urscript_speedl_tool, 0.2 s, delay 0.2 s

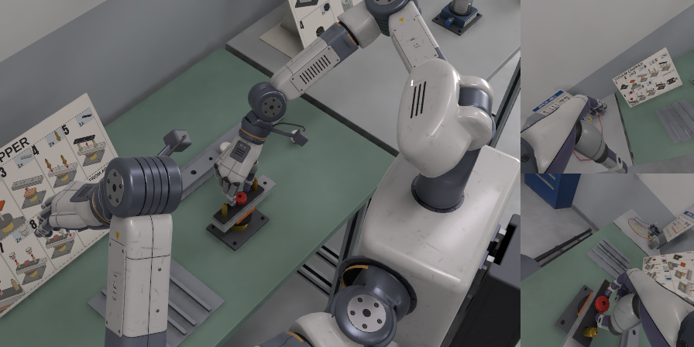R 35 1322 1049, 1 100 1, -59 1 -81, 21, tips 15 22 124, 15 72 125, 7 44 74, -10 40 66, -21 39 60. L -177 887 620, 0 100 0, 87 0 -49, 96, tips 15 12 123, 21 -106 124, 4 -106 125, -13 -107 122, -28 -104 102. Base. Camera 1435, 5 76 64, 100 -6 0

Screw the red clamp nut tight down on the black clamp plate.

speedl(in_tool([0.002, 0.001, 0.002, 0.00, 0.01, -1.97]), a=5) # right
rq_move(199) # right
set_thumb([0.000, 0.000, 0.000]) # right
set_index([0.000, 0.000, 0.000]) # right
set_middle([0.000, 0.000, 0.000]) # right
set_ring([0.000, 0.000, 0.000]) # right
set_little([0.000, 0.000, 0.000]) # right
speedl(in_tool([0.000, 0.000, 0.000, 0.00, 0.00, 0.00]), a=5) # left
rq_move(0) # left
set_thumb([0.000, 0.000, 0.000]) # left
set_index([0.000, 0.000, 0.000]) # left
set_middle([0.000, 0.000, 0.000]) # left
set_ring([0.000, 0.000, 0.000]) # left
set_little([0.000, 0.000, 0.000]) # left
set_base([0.000, 0.000, 0.00])
